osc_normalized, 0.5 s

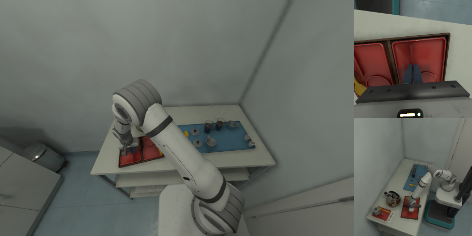R 395 410 862, 0 0 -100, -19 98 0, 3. Base. Camera 4 146 1571, 69 -4 -72, -6 -100 0

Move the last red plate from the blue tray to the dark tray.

[0.001, 0.002, -0.010, 0.000, 0.000, 0.000, 0.74, 0.000, 0.000, 0.000]
